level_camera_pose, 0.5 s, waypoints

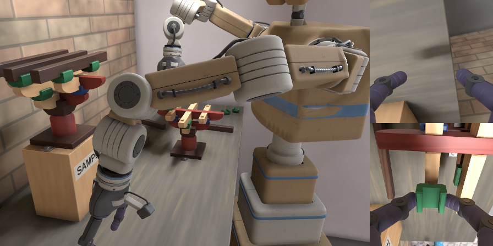R -48 291 898, -6 97 -26, 97 0 -23, 26, tips 0 -22 145, 0 21 146. L -159 425 447, -24 97 10, -39 0 -92, 58, tips 0 38 146, 0 -37 146. Base. Camera 487, 0 37 93, 100 -1 0
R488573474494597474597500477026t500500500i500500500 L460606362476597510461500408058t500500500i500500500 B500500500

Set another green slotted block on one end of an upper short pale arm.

R488576474494597474597500477012t500526488i500461479 L460606362476597510461500408059
